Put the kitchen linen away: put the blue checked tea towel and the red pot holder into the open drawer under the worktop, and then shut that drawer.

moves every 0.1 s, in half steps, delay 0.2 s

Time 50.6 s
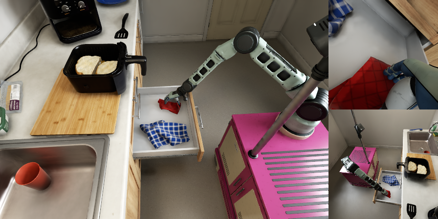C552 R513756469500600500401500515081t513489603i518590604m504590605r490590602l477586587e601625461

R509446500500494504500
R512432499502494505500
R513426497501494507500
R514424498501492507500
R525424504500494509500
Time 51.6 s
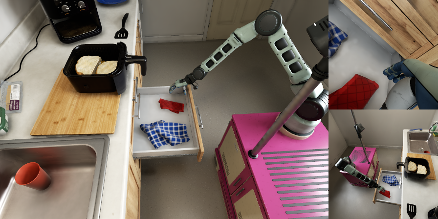C552 R523727470487599501401487507081t513489603i518590604m504590605r490590602l477586587e625605469

R606478508503506521500
R609492510502506523500
R599516507501506525500
R587546505503504526500
R570572504504502524500
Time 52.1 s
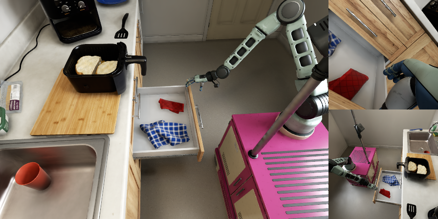C552 R551719473467594505407467512081t513489603i518590604m504590605r490590602l477586587e654601483

R555584503503500521500
R538588501502500519500e526632578
R510584498504500515500
R487572498502500510500
R472550497
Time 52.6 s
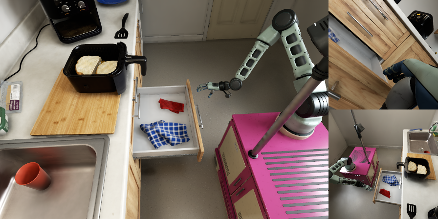C552 R568738474447585508416447513081t513489603i518590604m504590605r490590602l477586587e666628505

R474528498
R487508498
hold
hold
hold
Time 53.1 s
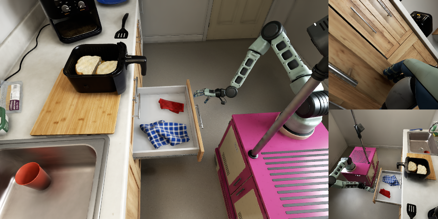C552 R563750474443582508419443512081t513489603i518590604m504590605r490590602l477586587e661644510

hold
R481498497
R459498497
R444498496
R431498495
R420500494
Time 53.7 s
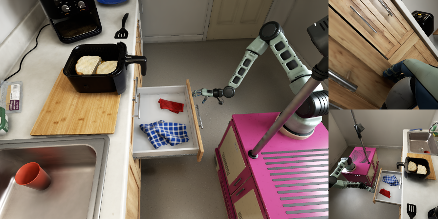C552 R556750474443582508419443513081t513489603i517586605m504590605r490590602l477586587e656644508

R414500493i500505499
R410498493i501505498
R405496493i501505498
R405496493i501506498e440518477
R405498493i501508497
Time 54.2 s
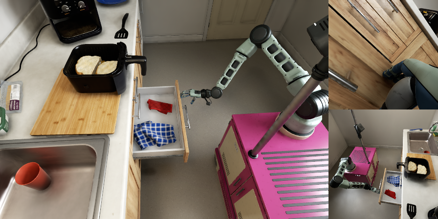C552 R536750473443582508419443513081t513489603i517585605m504590605r490590602l477586587e642646504

R407498494502500501500i501509497
R405496493i501508497
R407496494
R407494494i501508497
R407494494i502508497
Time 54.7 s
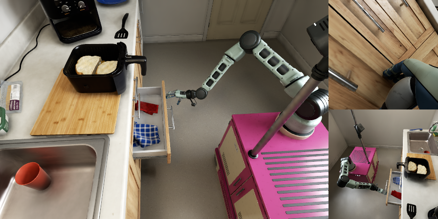C552 R510750471443582509419443512081t513489603i517587605m504590605r490590602l477586587e626651497

R408496492
R408496492e446532464
R410496493i501507497
R409496495i501506497
R411496494
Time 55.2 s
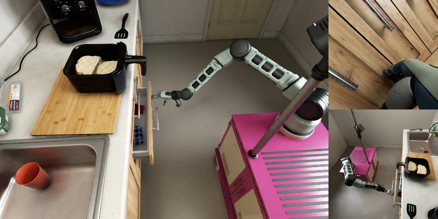C552 R485750470443582508419443512081t513489603i518590604m504590605r490590602l476586587e610657487

R425496494
R438496494
R453496496
R463496497
R480496499i500501499
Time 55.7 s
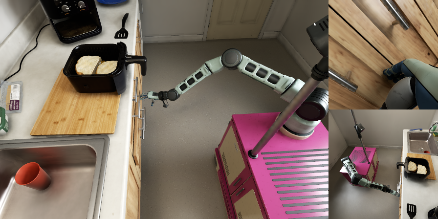C552 R464750468443582509419443512081t513489603i518590604m504590605r490590602l476587586e598665476

Ri499498501
hold
hold
R518490500
R538484501
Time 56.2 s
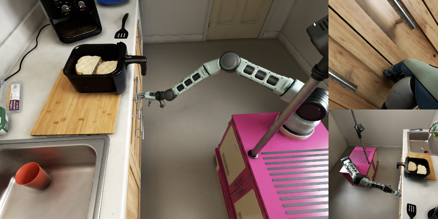C552 R460750468443582509419443512081t513489603i518589604m504590605r490590602l476587586e594668472

R557476502
R570472504i500499500e546452541
R579466504
R581466503
R577468503i500501500
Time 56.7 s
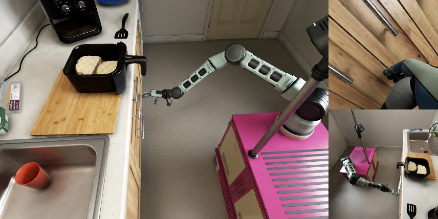C552 R474745469443582509419443512081t513489603i518589604m504590605r490590602l476587586e602659479

R568472503
R553478502
R537484503
R520490501
hold
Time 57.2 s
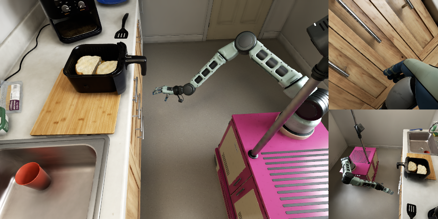C552 R491738470443582509419442512081t513489603i518590604m504590605r490590602l476587586e614646487

hold
hold
R501498498
hold
hold
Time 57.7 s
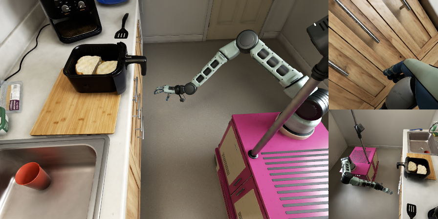C552 R493737470443582509419443512081t513489603i518589604m504590605r490590602l476587586e616644488

hold
hold
hold
hold
hold
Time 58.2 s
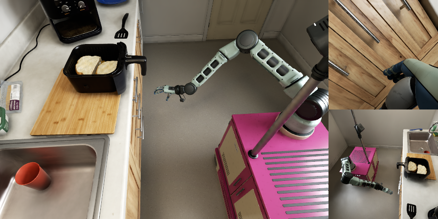C552 R493738470443582509419443512081t513489603i518589604m504590605r490590602l476587586e616644488

done
